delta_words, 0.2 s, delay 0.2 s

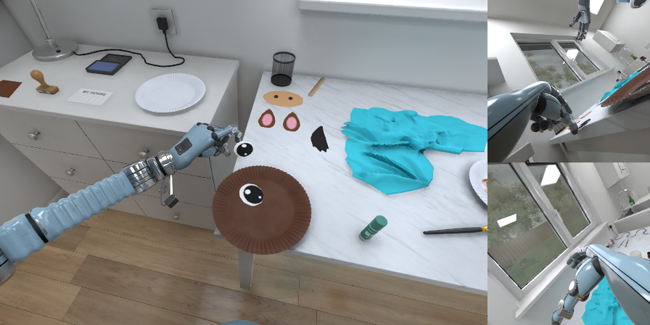R 305 49 354, -38 30 87, 91 -3 41, 108, tips 16 23 126, 25 155 127, 7 155 127, -11 156 122, -28 156 103. L -35 445 426, 60 71 38, -60 71 -38, 9, tips 17 -66 127, 16 -112 127, 7 -70 82, -10 -63 72, -20 -61 63. Camera 478, 0 77 64, 100 0 0

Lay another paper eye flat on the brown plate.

R right 0 L right 13 down 29 away 9t499500500i500500500m499500500r500500500l501500500
